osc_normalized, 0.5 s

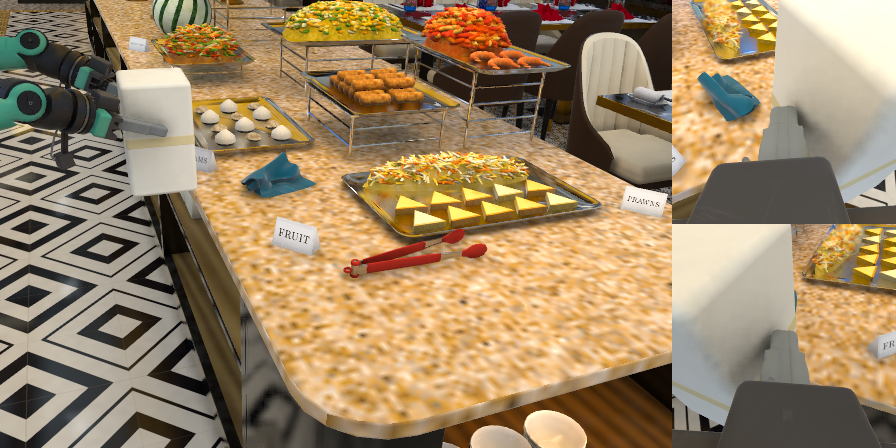R 295 -44 987, 83 42 -37, 38 -91 -16, 0. L 295 100 988, 83 -41 -37, -37 -91 17, 0. Base. Camera 211 -1156 1359, 32 83 -45, 94 -33 5

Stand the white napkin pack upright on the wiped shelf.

[0.000, 0.000, 0.000, 0.000, 0.000, 0.000, 0.99, 0.000, 0.000, 0.000, 0.000, 0.000, 0.000, 0.99, -0.101, -0.006, 0.078]
